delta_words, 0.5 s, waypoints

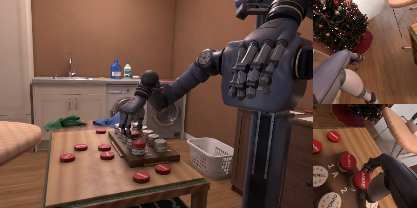R -76 239 815, -1 100 0, -60 0 -80, 41, tips 15 18 124, 23 75 125, 5 74 125, -10 43 56, -22 42 51. L 182 33 421, 0 100 0, 76 0 65, 96, tips 15 12 123, 21 -106 124, 4 -106 125, -13 -107 122, -28 -104 102. Base. Camera 334, 1 16 99, 100 -4 0

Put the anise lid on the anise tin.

R left 1 down 14 away 1 tipleft 1 close 15t504544483i498476493m500477491r500500500l500500500 L right 0 B500500500
